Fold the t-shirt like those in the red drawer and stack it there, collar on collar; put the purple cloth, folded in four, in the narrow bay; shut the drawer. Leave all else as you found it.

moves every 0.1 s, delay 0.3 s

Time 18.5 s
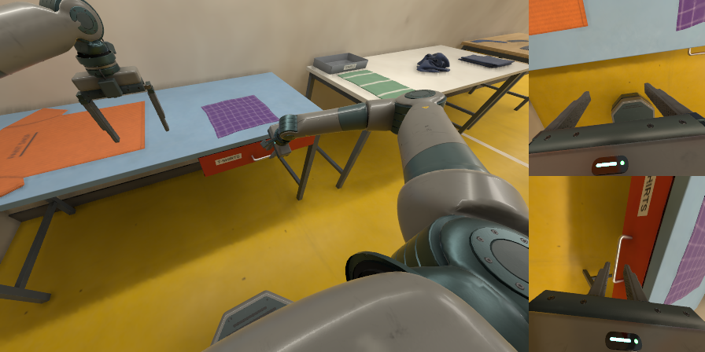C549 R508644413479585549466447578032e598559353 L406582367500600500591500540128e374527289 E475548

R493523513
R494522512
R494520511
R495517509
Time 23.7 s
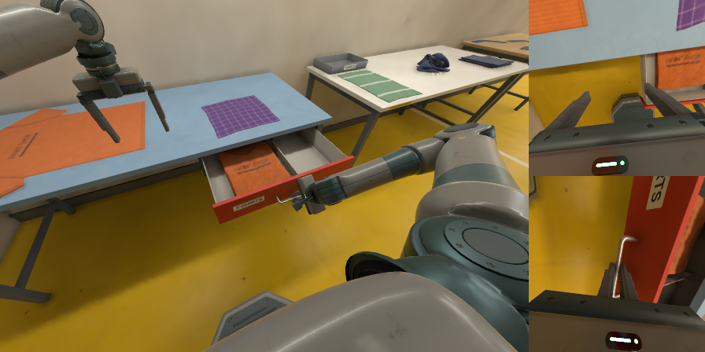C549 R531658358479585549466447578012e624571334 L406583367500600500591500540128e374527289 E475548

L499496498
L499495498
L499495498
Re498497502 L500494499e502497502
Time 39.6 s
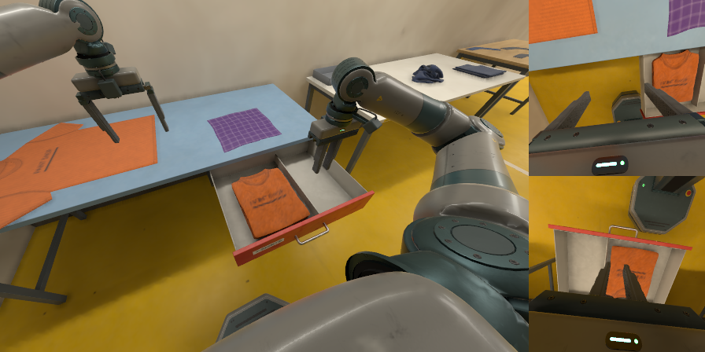C549 R545605348499600500408499460030e622568334 L405582366500600500591501540128e372527288 E475548

B514563499
B516566499
B516569500
B517571500
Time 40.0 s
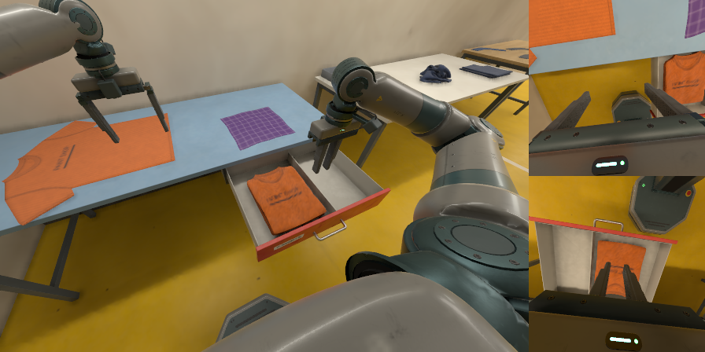C549 R545605348499600500408499460030e623568334 L406582366500600500591500541128e373528288 E475548

B517571500
B516569500
B515567500
B514563500
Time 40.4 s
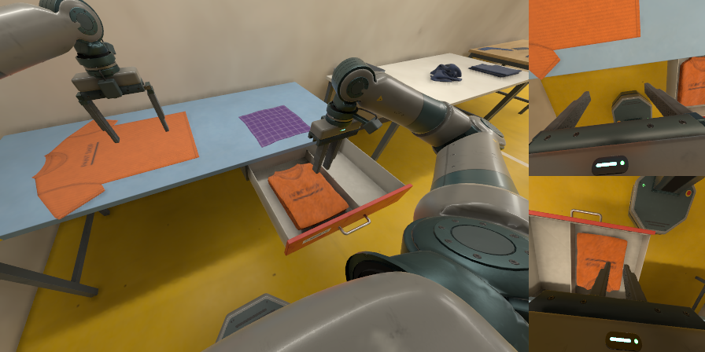C549 R546605348499600500408499460030e623568335 L406582367500600500591500540128e373527288 E475548

B513558500
B512552500
B511545500
B509537500
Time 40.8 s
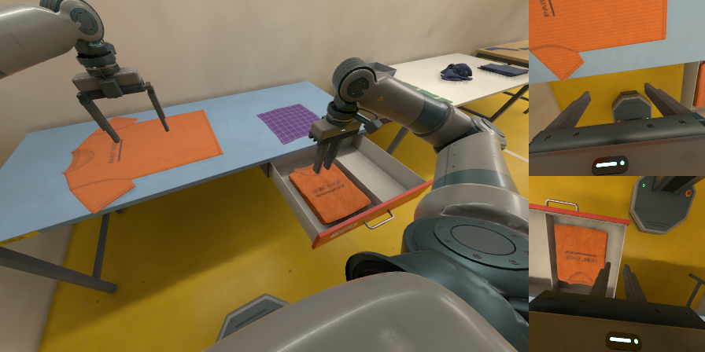C549 R546605348499600500408499460030e624568334 L406582367500600500591500540128e374527289 E475548

B506528500
B504519500
B502509500
B503503500
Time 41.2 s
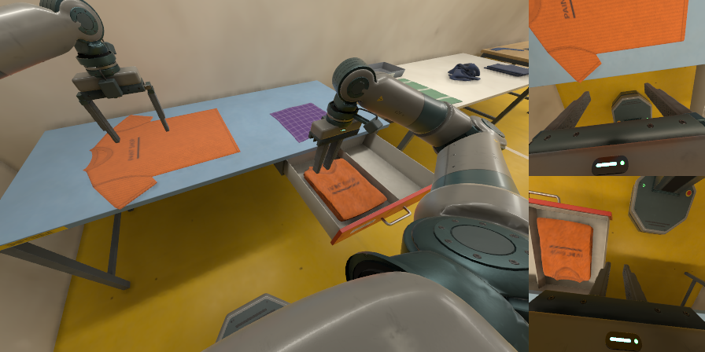C549 R546604348500600500408500460030e625568335 L407583367500600500591500540128e375527289 E475548

B507501500
B515503500
B522504500
B529506500
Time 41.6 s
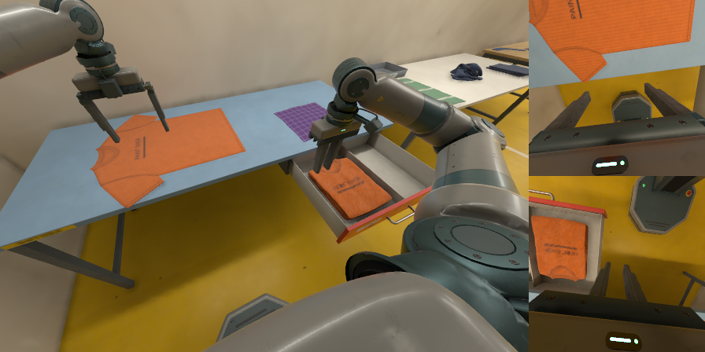C549 R546604348499600500408499460030e624568335 L406582367500600500591500540128e374527289 E475548

B535508500
B541509499
B546510499
B550511500
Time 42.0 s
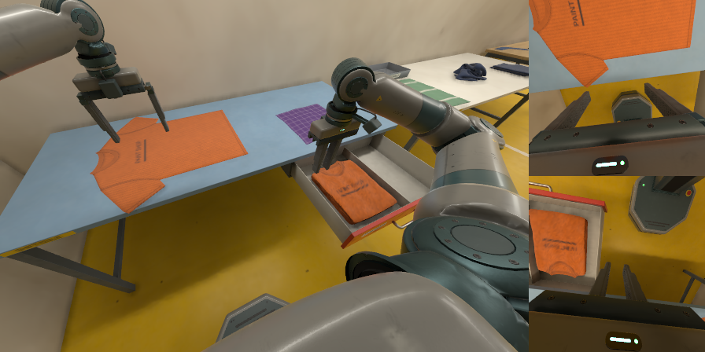C549 R545605349499600500408499460030e623568335 L406583367500600500591500540128e373528289 E475548

B553512500
B556512500
B558512500
B559512500
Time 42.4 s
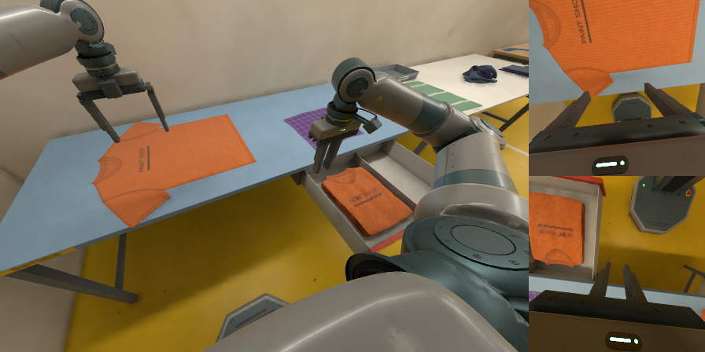C549 R545605349499600500408499460030e623568335 L406582367500600500591500540128e373528289 E475548

B559513500
B558513500
B557512499
B554511499
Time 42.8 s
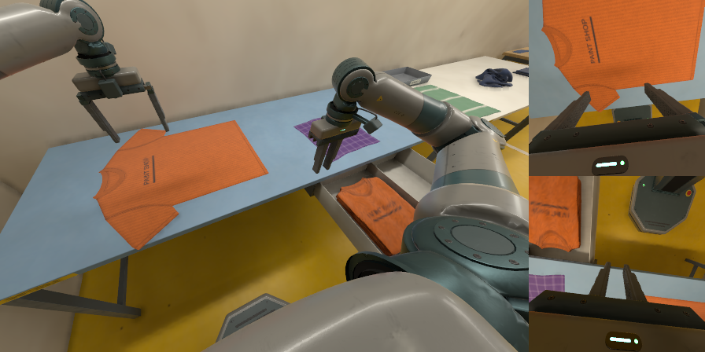C549 R546605348499600500408499460030e624568334 L406582367500600500591500540128e374527289 E475548

B551511500
B546510500
B541509500
B535508500
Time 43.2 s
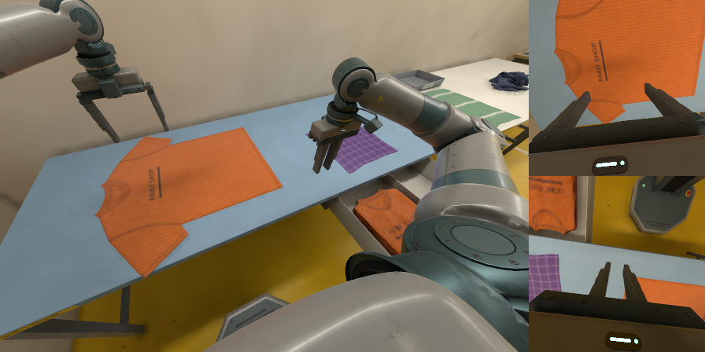C549 R546605348499600500408499460030e624568334 L406582366500600500591500541128e374527288 E475548

B529506500
B523505500
B516503500
B509502500
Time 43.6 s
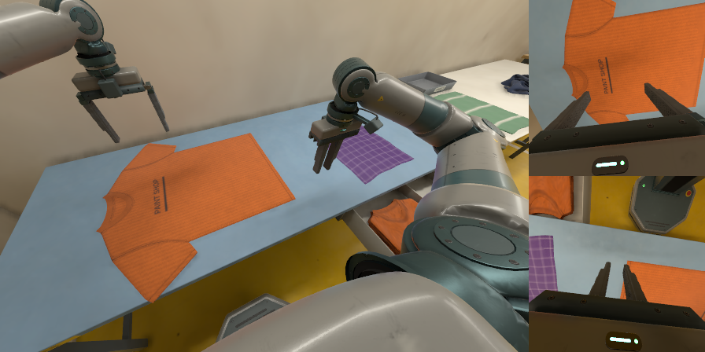C549 R546605348499600500408499460030e624568334 L406582366500600500591500540128e374527288 E475548

hold
hold
hold
hold
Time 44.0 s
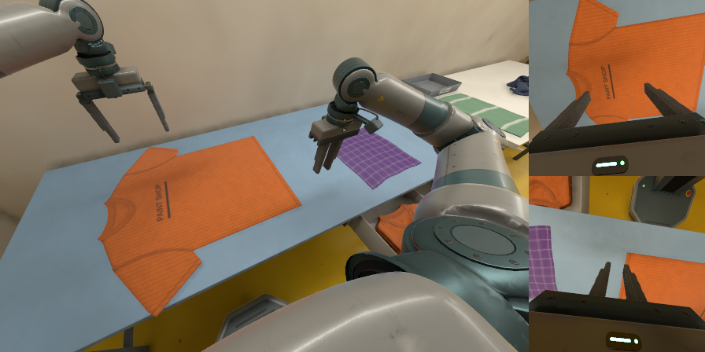C549 R546605348499600499408499460030e625568334 L407583366500600500591500540128e374527288 E475548

hold
hold
hold
hold
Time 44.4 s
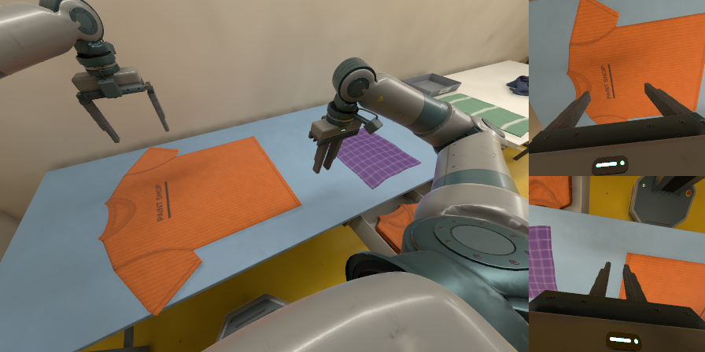C549 R546605348499600500408499460030e624568335 L406582367500600500591500540128e373527289 E475548

E502500
E519497
E547494
E576491
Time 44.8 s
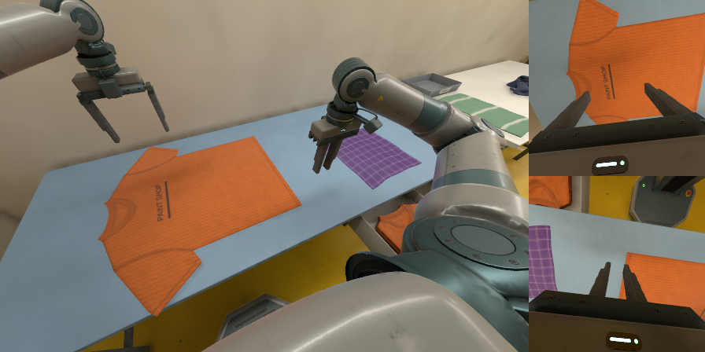C549 R546605348499600500408499460030e624568334 L406582367500600500591500540128e373527289 E475548

E590489
E582490
E554493
R499499499
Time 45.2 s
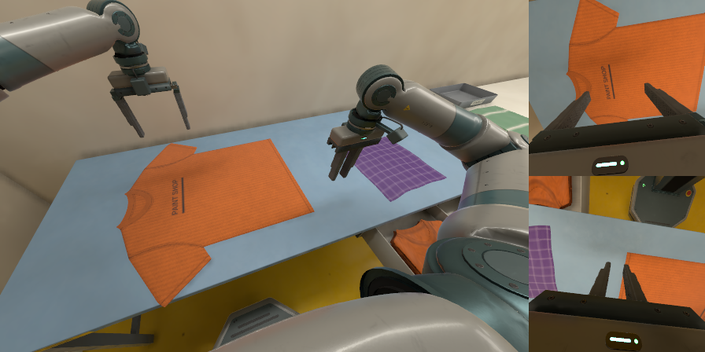C548 R562605340499600500403499474030e638568315 L427583378500600500596500527128e383528306 E483547

hold
hold
hold
hold
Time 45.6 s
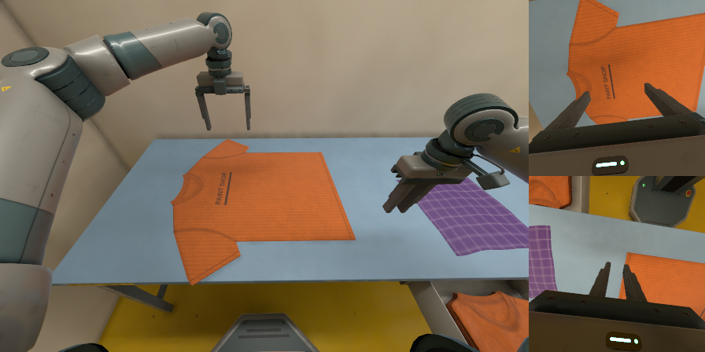C546 R590606317499600500400499502030e656569273 L470583391500600500600500499128e409528334 E499545

hold
R498502501500504500520 L495505495500504500460
R496506504500508500500e498500504 L490511491500508500460
R494511507500514500500e497498506 L483519485500514500460
R492515510500518500500e497496507 L477524480500518500461
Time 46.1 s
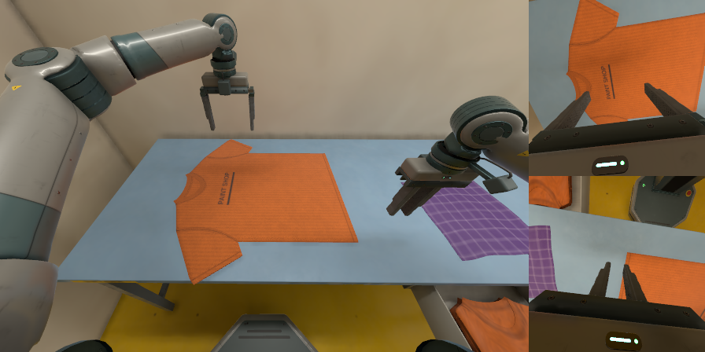C545 R591606317499600500400499503033e656569271 L472583392500600500600500498128e410529335 E500545

R491517511500521500500e497496508 L475528477500521499500
R491518511500522500500e495500510 L473529475500522500500
R491518512501523500500 L473530475500523500500
R491519512501523500500 L473530475500523500500
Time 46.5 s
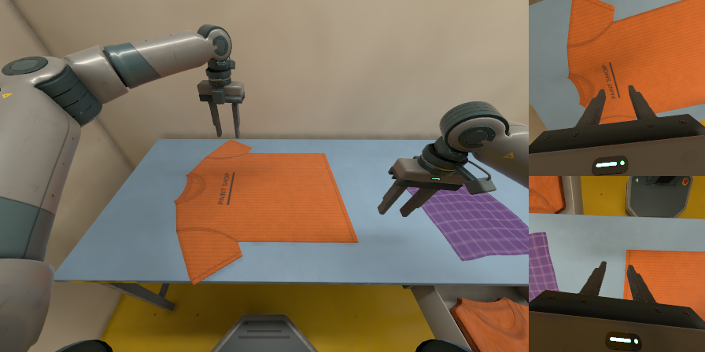C545 R590610319499600500401499517050e655569272 L467590388500600500599500484050e404531334 E500545

R491519513501523500500 L473531475499523500500
R490519512500523500500 L473531476499523500500
R491519512500523500500 L473530476499523500500
R491519512500522500500 L474530475500523500500
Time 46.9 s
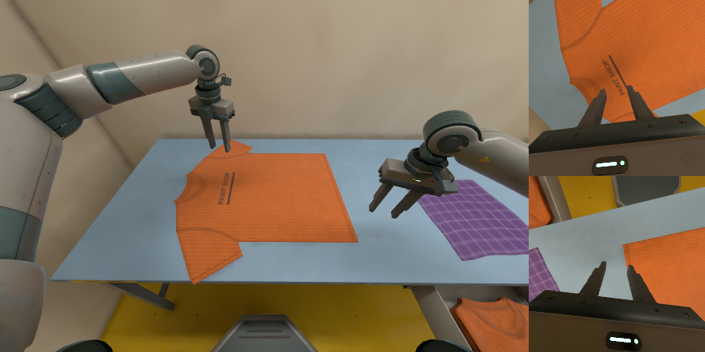C545 R587615323499600500408499540050e654569275 L459599381500600500592501460050e392537330 E500545

R491519513500522499500 L473530475500523500500
R491519512500522499500 L474531475500523500500
R490519513500523500500 L473531476500523500500e473516482
R491519513501523500500 L473531475499523500500
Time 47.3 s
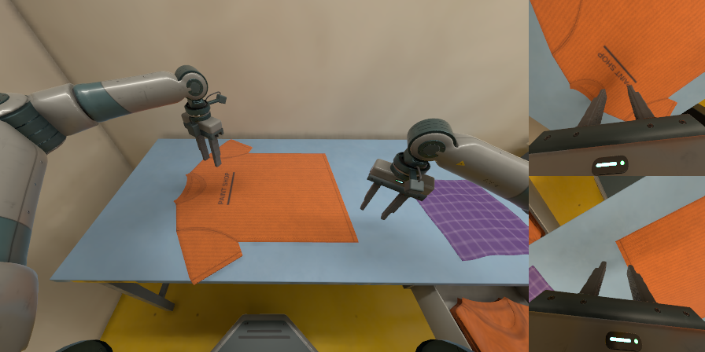C546 R585622327499600500421500561050e652573278 L451609374500600500579501439050e382543326 E500545

R491519513501523500500 L474530475499523500500
R492519512501523500500 L474530475499522500500
R492519512500523500500 L474530475500522499500
R491519512500523500500 L473531476500522499500
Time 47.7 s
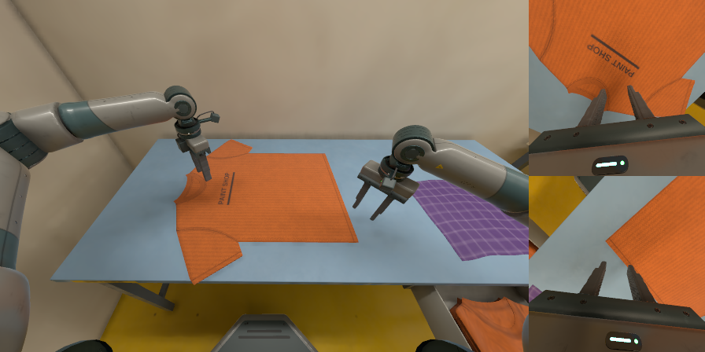C545 R582628332499600500438500578050e650577282 L443618367500600500562501421050e373549320 E500545

R491519512500523500500 L473531475500523500500
R491519512501522499500 L474531476500523500500
R491519513501522499500 L474530475500523500500
R492519513501522500500 L474530476500523500500
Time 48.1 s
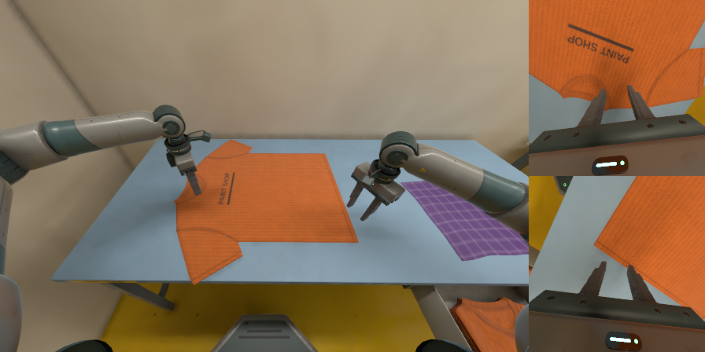C545 R580634336500600499459500591050e647581285 L435628360500600500541500409050e365554314 E500545

R492518512500521500500 L475528477500522500500
R493516510500520500500 L478526478500520500500
R494513508500516500500 L482521482500516500500e488506484
R496510506500512500500 L487516486500512500500
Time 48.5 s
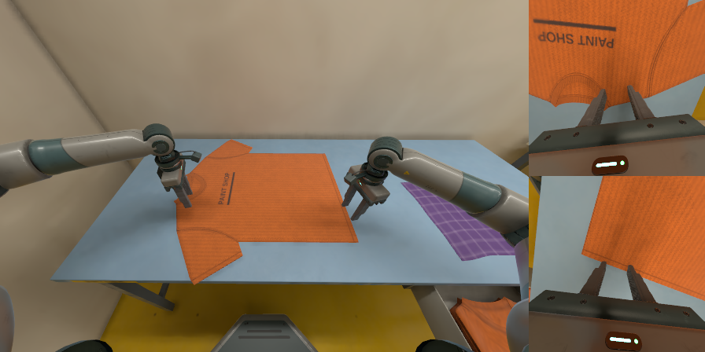C545 R577640340500600500482500598050e644586288 L427638353500600500518500402050e358559306 E500545

R497506503501507500500 L492509492
R498503501501504500500
hold
hold
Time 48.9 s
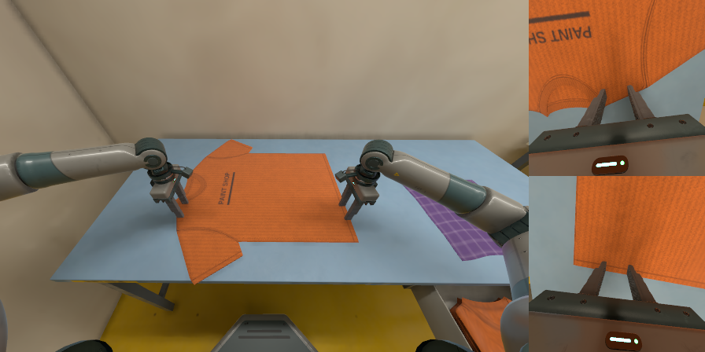C545 R576644343500600499499501600050e641589290 L422644348500600500501500400050e353561300 E500545

R500499499500500500500
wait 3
R501499499 L500499498
hold
hold
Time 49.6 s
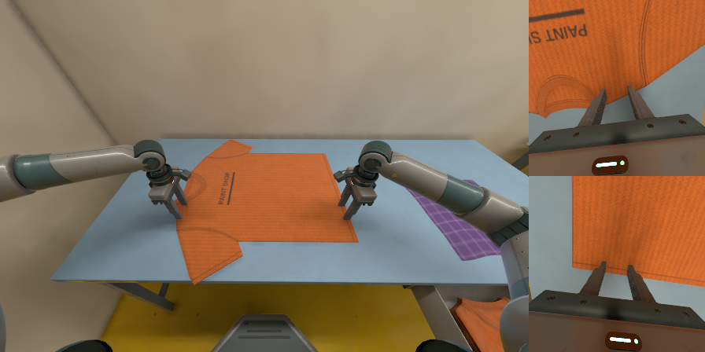C545 R575645343500600500501500600050e641590290 L421645347500600500499500400050e352561299 E500545

R501499499
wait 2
R501503499 L500502499
R501506499 L501505499
R501509499 L501508500
R501510500 L501510500
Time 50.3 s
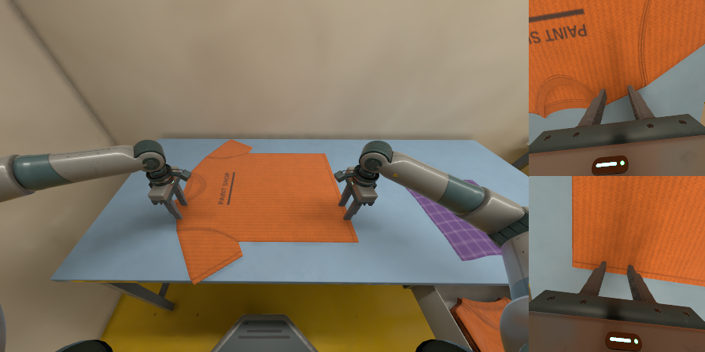C545 R576645343500600500501500600050e641590290 L421645347500600500499500400050e352561299 E500545

R502510500 L501510500
R502510499 L501510500
R501507499 L501507499
hold
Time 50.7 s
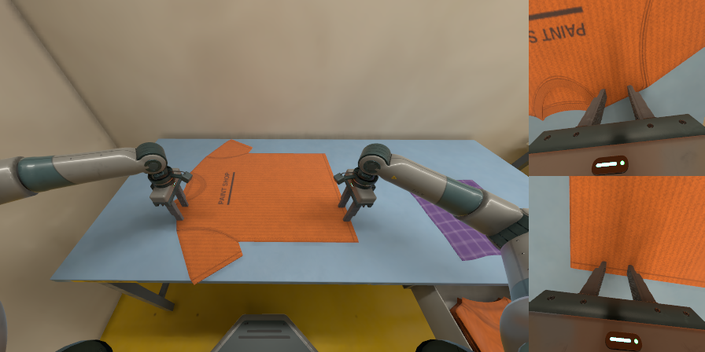C545 R576648343500600500501500600050e641591289 L421648347500600500499500400050e352562299 E500545

R501504499
hold
hold
R501502499500500500497 L500502499499500500497
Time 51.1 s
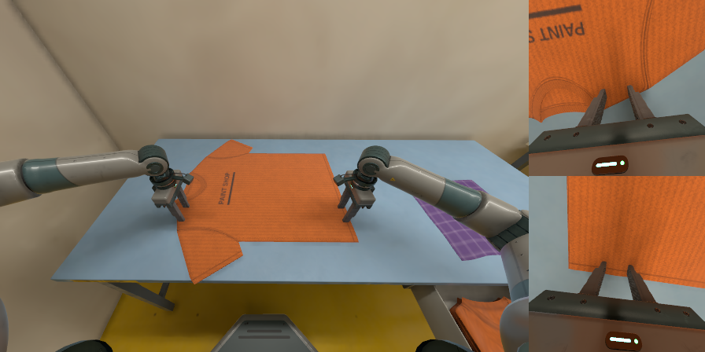C545 R576649344500600500501500600050e641591289 L421649348500600500499500400050e353563300 E500545

R501501499500500500508 L500501499
R501501499500500500497 L500500499500500500497
hold
R500501498500500500497 L500501498500500500497
hold
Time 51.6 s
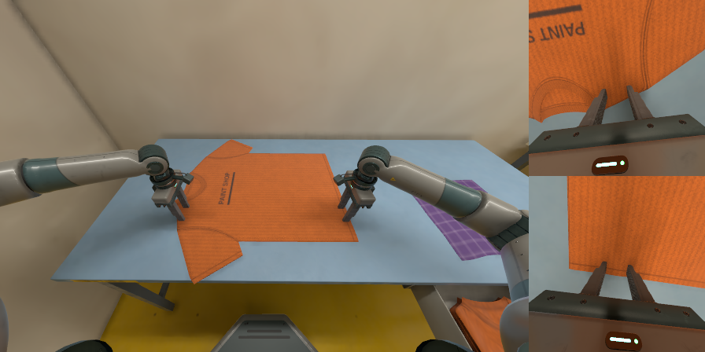C545 R576649344500600500501500600048e641591289 L421649348500600500499500400045e353563300 E500545

R500502498500500500497 L500501499500500500497
hold
R500501499500500500497 L500501499500500500497
hold
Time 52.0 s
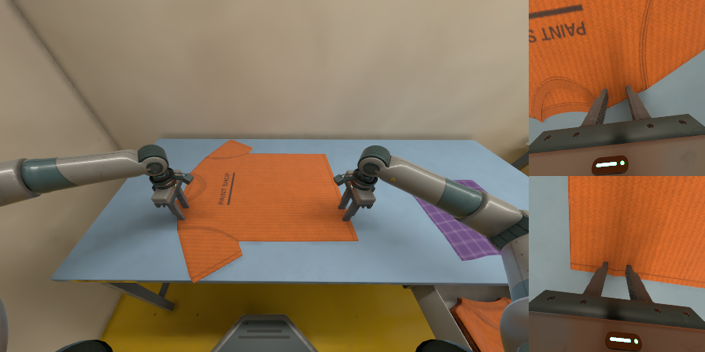C545 R576649343500600500501500600039e641591289 L421649347500600500499500400039e353563300 E500545

R500501499500500500497 L500501498499500500497
hold
R500502499500500500497 L500501499500500501497
hold
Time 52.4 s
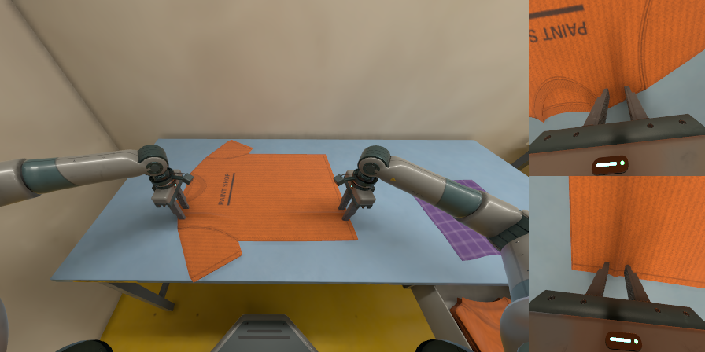C545 R576649343500600500502500600034e641591289 L421649348500600500499500400034e353563300 E500545

R500502499500500500497 L500501499500500500497
hold
R500501499500500500497 L500501498499500500497
hold
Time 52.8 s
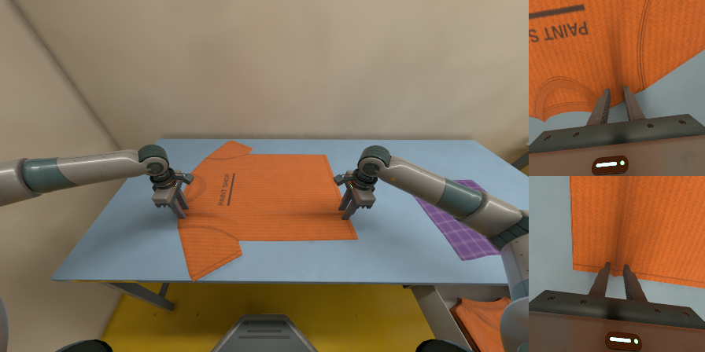C545 R576649343500600500502500600028e641591289 L421649348500600500499500400028e353563300 E500545

R500501498500500500497 L499501498500500500497
L499501499500500500500
R500502498500500500497 L499501499500500500497
hold
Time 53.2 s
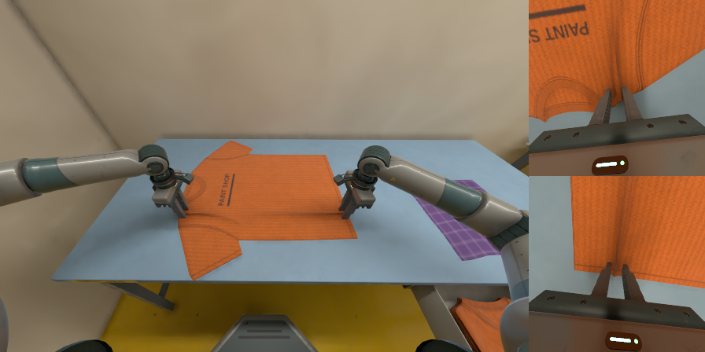C545 R576649343500600500502500600023e641591289 L422649347500600500499500400023e353563300 E500545

R501502499500500500497 L500501498500500500497
hold
R501501499500500500497 L500501498500500500497
hold
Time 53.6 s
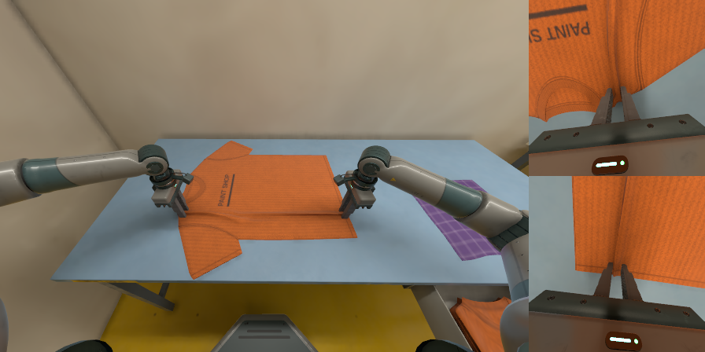C545 R576649343500600500502500600017e641591289 L421649348500600500499500400017e353563300 E500545

R500502499499500500497 L499501499499500501497
hold
R500502499500500500497 L499501499500500501497
L499501499500500500500
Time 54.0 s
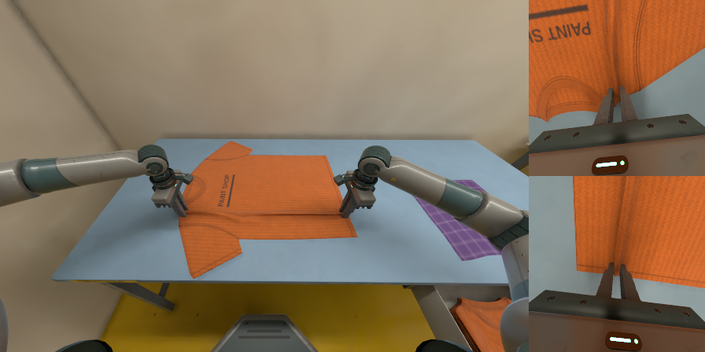C545 R576649343500600500502500600012e641591289 L421649347501600500499500400012e353563300 E500545

R500502498500500500497 L500501498500500500497
hold
hold
hold
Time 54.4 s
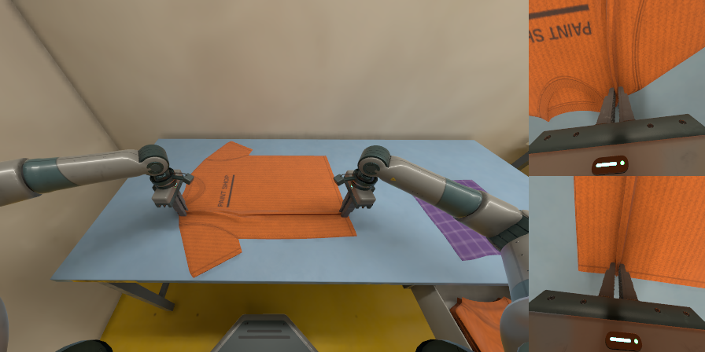C545 R576649343500600500502500600005e641591289 L421649348500600500499500400005e353563300 E500545

hold
R500501499500499500497 L499501499500500500492
hold
hold
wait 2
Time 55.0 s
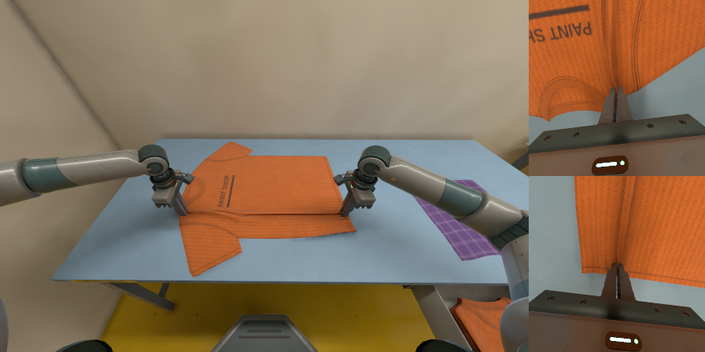C545 R576649343500600500502500600004e641591289 L421649347500600500499500400004e353563300 E500545

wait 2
R501493498 L500492498
R501483498501500499500 L499482497
R501469498502500499500 L499468496502500500500
R501457497 L499457495
R501450496503500500500e505473507 L500450494503500500500e494477494
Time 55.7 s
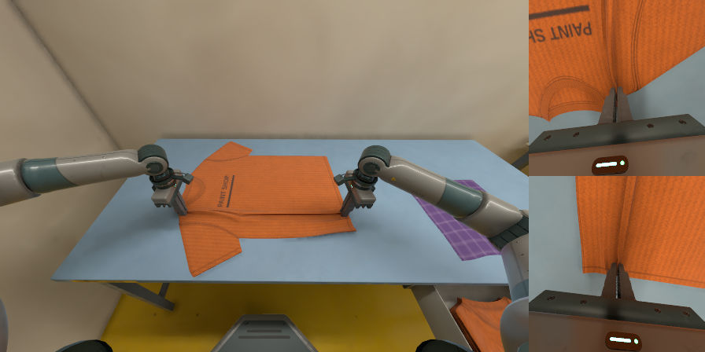C545 R576649343500600500501500600004e641591289 L421648347500600500499500400004e353563300 E500545

R501447495e508464507 L499448493503500500500e495475494
R501447495503500500500e508463506 L500447494503500501500
R500447495503500500500e507462506 L500447493503500501500
R500447494505500500500e506462504 L500447492504500500500
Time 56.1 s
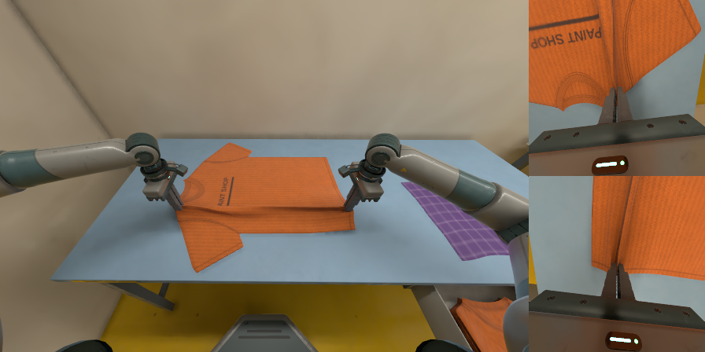C545 R577636343500600503501497600004e642586290 L421636346501600503499503400004e351559297 E500545

R501447494506500500500e507465501 L499447492506500500500
R500447492507500500500e507466499 L499447491507500500500
R500447491508500500500e506464498 L500447490508500500500
R500447490508500500500e506465497 L500447490508500500500
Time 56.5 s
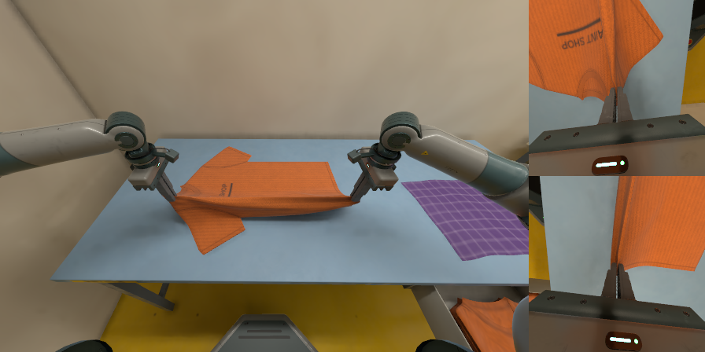C545 R577620341500600507501493600004e645574291 L421620344500600507499507400004e349551295 E500545

R501448490508500500500e507467495 L500448490508500500500
R501448489507500500500e506465495 L500448489508500501500
R501448488507500500500e505465493 L500448488507500501500
R500448487508500500500e504468494 L500448488508500501500
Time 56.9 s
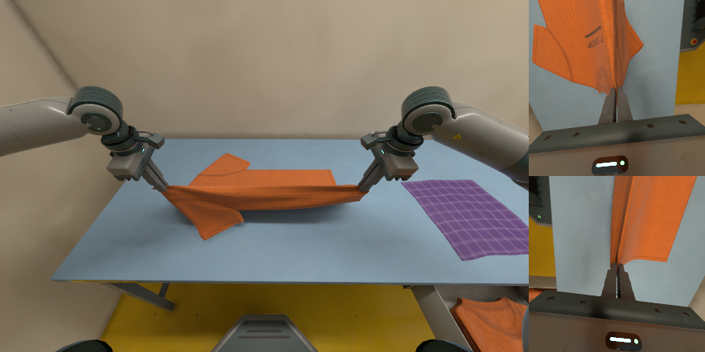C545 R576604339500599515501485599004e647563290 L421604342501599515499515401004e347545291 E500545

R500448486508500500500e503466493 L500448487508500500500
R500448485508500500500e503465491 L500448487508500500500
R500448485508500500500e502465491 L499448486508500500500
R500448485508500500500e503464488 L500448486508500500500
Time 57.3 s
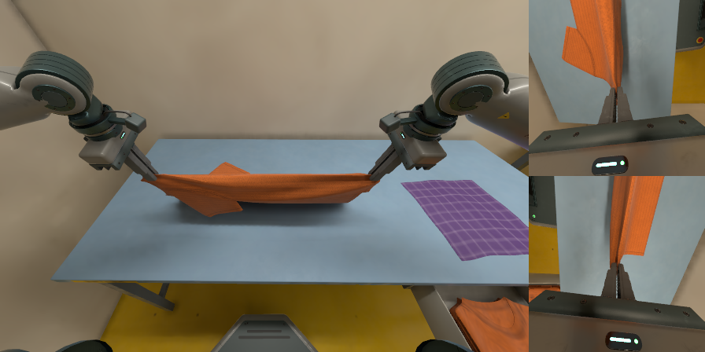C545 R577588336500597523501477597004e649553288 L421588339500597523499523403004e345539287 E500545

R500448485509500500500e502466488 L500448485509500500500
R500448485509500500500e502468488 L500448485509500500500
R500448485510500500500e501467486 L500448485510500501500
R500448485511500500500e501467484 L500448484511500501500
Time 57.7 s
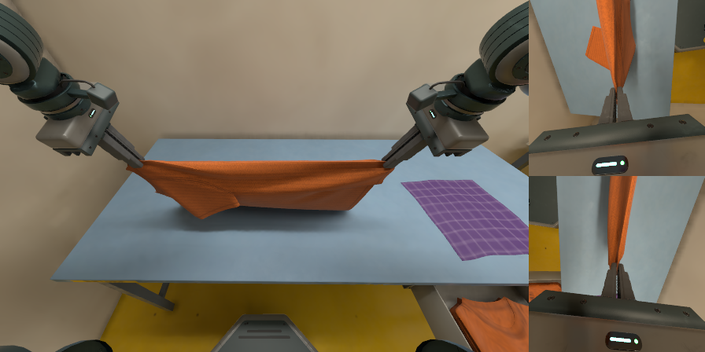C545 R576572332500595532501468595004e650542285 L421572335501595532499532405004e345532284 E500545

R501448484511500500500e500469484 L500449484511500501500
R501449482511500500500e500472484 L500448483511500500500
R501449482511500500500e500470481 L500449482511500500500
R500449481511500500500e499471482 L500449481511500500500
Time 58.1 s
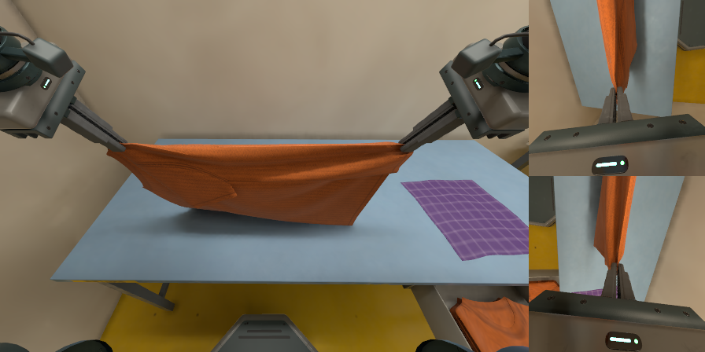C545 R576556327500591542501458591004e651531281 L421556330501591542499542409004e345526280 E500545

R500449481511500500500e499470479 L500449481511500500500
R500449480512500500500e499472478 L500449480511500500500
R500450480511500500500e498472478 L500449480511500500500
R500452480511500500500e498473476 L500452480511500501500
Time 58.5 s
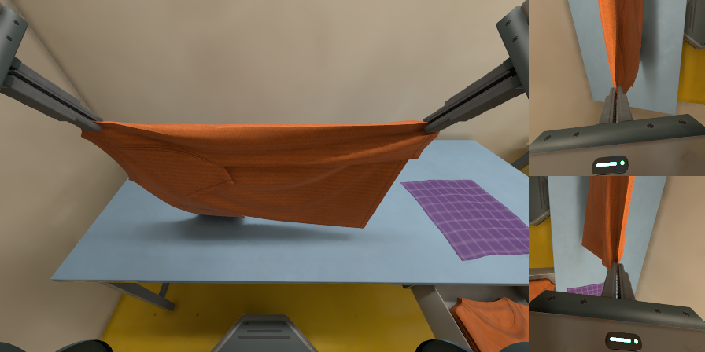C545 R576541322501585552501448585004e651522275 L421541325501585552499552415004e345520277 E500545

R500456481510500500500e498476478 L500456481510500500500e503479482
R500464484508500500500e498482483 L500465484508499500500e502482483
R500473488506500500500 L500473488506499500500
R501484492504501500500 L500484492
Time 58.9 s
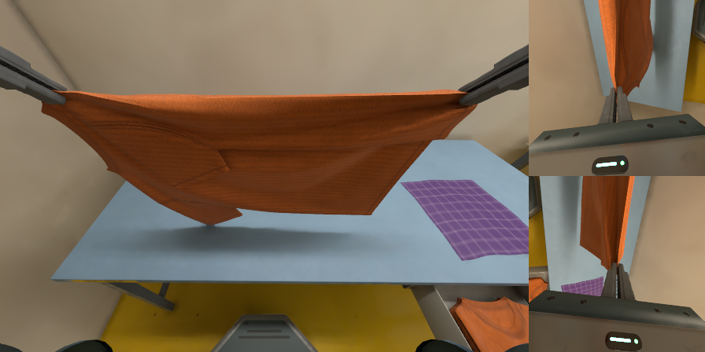C545 R576526317501579561501439579004e650513268 L421526320501579561499561421004e346514273 E500545

R501492496
hold
L500498499501500500500
hold
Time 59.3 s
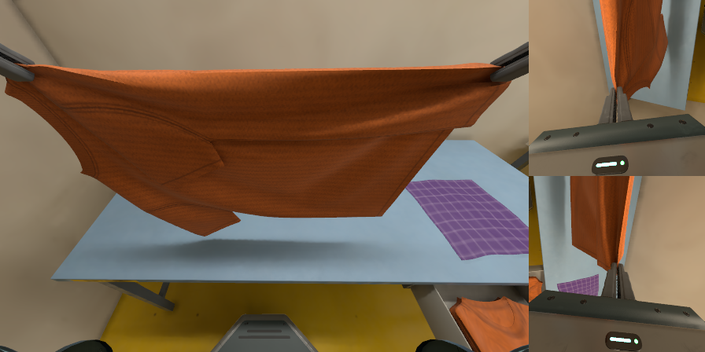C545 R576518314501575566501434575004e649509264 L421518317501575566499566425004e346509269 E500545

hold
L499499498
hold
hold
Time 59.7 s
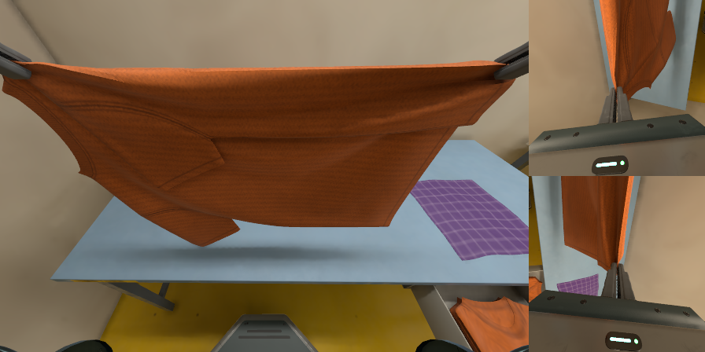C545 R576517313501575567501433575004e649508264 L421517316501575566499566425004e347508269 E500545

hold
hold
hold
hold
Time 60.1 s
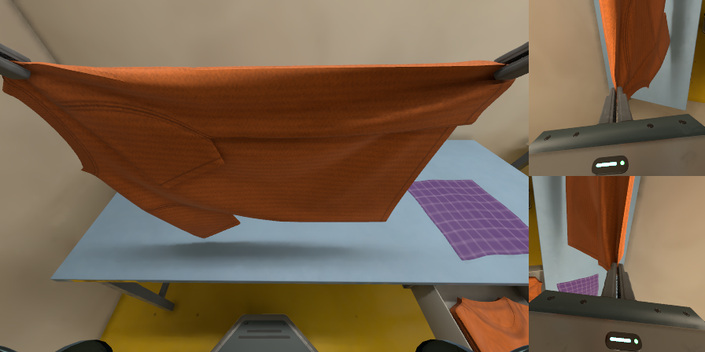C545 R576517313501575567501433575004e649508264 L421517316501575566499566425004e346509268 E500545

hold
hold
hold
hold
